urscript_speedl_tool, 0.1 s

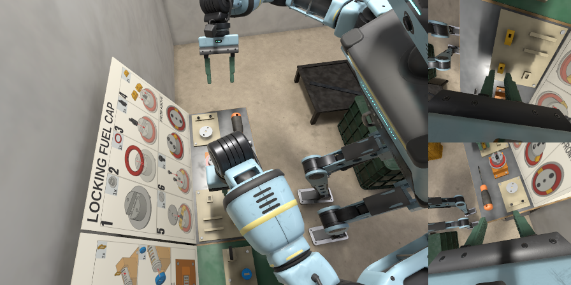R -17 523 547, 1 82 -57, -100 0 -1, 58. L 4 617 225, 1 100 0, -99 1 -10, 22. Base. Camera 649, -6 85 52, 100 7 0

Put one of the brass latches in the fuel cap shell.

speedl(in_tool([0.000, 0.000, 0.000, 0.00, 0.00, 0.00]), a=5) # right
rq_move(122) # right
speedl(in_tool([0.000, 0.001, 0.005, 0.00, 0.00, 0.00]), a=5) # left
rq_move(205) # left
set_base([0.000, 0.000, 0.00])
